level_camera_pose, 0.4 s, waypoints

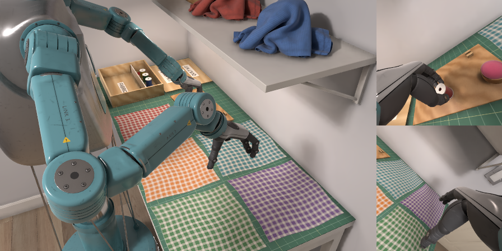R 88 557 607, 0 100 0, 91 0 41, 96, tips 15 -12 123, 21 106 124, 4 106 125. L -6 739 1178, 0 100 0, -75 0 -66, 26, tips 15 -26 124, 21 -67 125, 4 -67 126. Base. Camera 1587, -2 59 80, 100 4 0
R522639402500600500591500541096t500500500i500500500m500500500 L498685545500600500425500434026t500500500i500500500m500500500 B500500500

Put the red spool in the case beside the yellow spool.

L498685545500600500425500434010t501493498i500503499m500503499
